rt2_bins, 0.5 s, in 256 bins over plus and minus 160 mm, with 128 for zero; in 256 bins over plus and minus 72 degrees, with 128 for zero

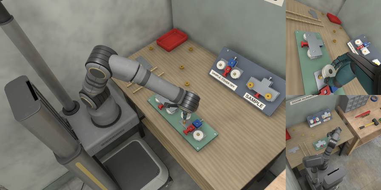R 331 -259 76, -20 1 -98, 85 50 -16, 33, tips 12 16 104, 18 63 105, 3 61 105. Base. Camera -17 -661 891, 25 59 -77, 80 -57 -17

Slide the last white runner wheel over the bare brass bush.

0 127 128 124 128 128 128 198 128 128 128 128 128 128 128 128 128 128 128 128
